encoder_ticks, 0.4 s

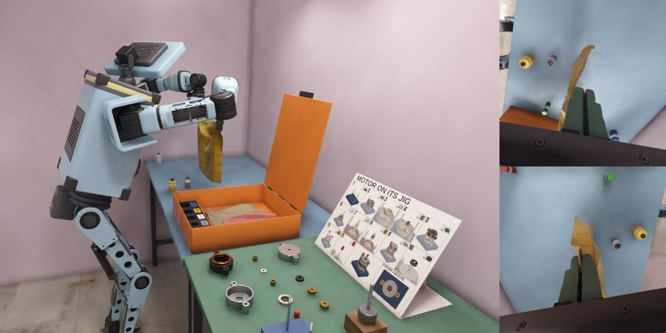R joints 121 23 -84 91 103 -95 -20, 490 -66 342, 0 10 -99, -100 1 0, 2. L joints 127 39 -91 97 107 -93 -31, 489 171 344, 0 -10 -100, 100 -1 0, 3. Torso joints 461. Base. Camera -284 -1569 642, 52 81 -28, 85 -53 5
3430,2315,1096,3081,3221,964,1816,2,3490,2491,1017,3157,3269,987,1701,3,461,0,0,2048

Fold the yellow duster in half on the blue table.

3413,2337,1092,3158,3212,985,1860,0,3478,2524,998,3240,3255,1025,1743,4,460,0,0,2048
